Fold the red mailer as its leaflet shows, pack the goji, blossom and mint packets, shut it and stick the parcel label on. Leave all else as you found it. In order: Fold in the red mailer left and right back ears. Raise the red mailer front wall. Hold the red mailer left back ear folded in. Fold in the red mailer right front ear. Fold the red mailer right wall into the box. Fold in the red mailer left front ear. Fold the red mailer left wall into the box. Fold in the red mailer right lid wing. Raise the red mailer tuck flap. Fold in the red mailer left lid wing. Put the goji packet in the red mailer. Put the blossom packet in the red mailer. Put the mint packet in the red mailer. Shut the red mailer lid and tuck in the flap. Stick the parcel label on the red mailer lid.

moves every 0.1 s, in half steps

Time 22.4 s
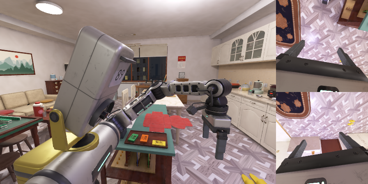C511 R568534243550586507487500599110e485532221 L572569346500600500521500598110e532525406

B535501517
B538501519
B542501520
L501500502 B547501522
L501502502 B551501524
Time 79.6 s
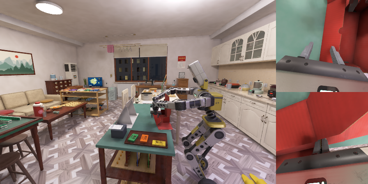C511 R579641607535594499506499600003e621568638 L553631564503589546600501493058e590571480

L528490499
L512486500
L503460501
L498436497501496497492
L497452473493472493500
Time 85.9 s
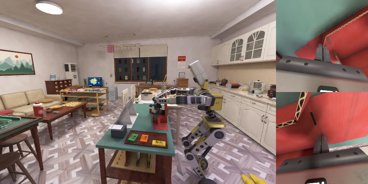C511 R578641605534594495515500599002e621568637 L551631543492599508579501561002e591560479

L507510526501414497500
L506510529499414498500
L500510531499414498500
L499510532500416500500e492492543
L494510528500426500500e494492539
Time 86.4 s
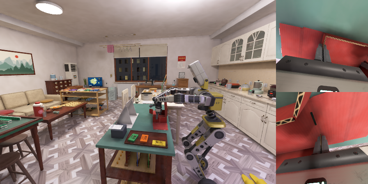C511 R578641605534594495515500599002e621568637 L554631550490599501512500599002e589558487

L492510521500446500500
L492510503500498500500
L493510485500548500500
L491510475500574500500
L487510472500580500520
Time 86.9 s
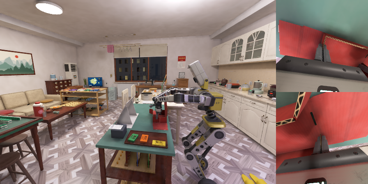C511 R578641605534594495515500599002e621568637 L554631550489599501506500600002e589558486

L485508476499572498500
L486502481499560498520
L490480485500546500500
L491464486500538500510
L488444484500546500500
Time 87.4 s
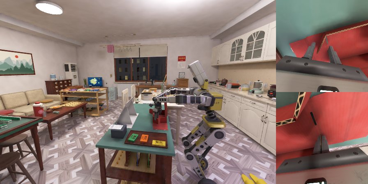C511 R578641605534594495515500599002e621568638 L552627544491599506562500579044e591558479

L486438481499556498500
L487460487499538498500
L492490495499514498500
hold
hold
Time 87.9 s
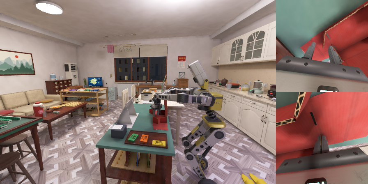C511 R578641605534594495515500599002e621568638 L551618541493599508580500559044e592555477

hold
hold
L494506501
L492506503
hold
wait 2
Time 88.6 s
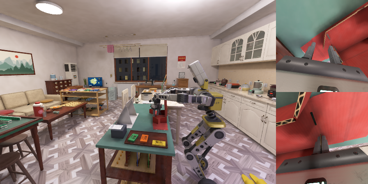C511 R578641605534594495515500599002e621568638 L550618541493599508580500560044e592555477

L475510490515530502509e509508473
L453516478530560507518
L442518468536572508500
L444520471536572508508
L450532480534568509500
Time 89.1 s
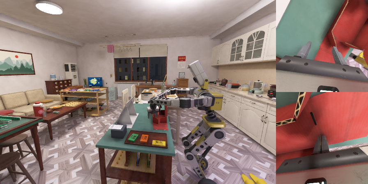C511 R578641605534594495515500599002e621568638 L540620536499594534599496515070e594563469

L458550489529560508500
L475576513518536505500
L498588534
L528556541500502500500
L550512542
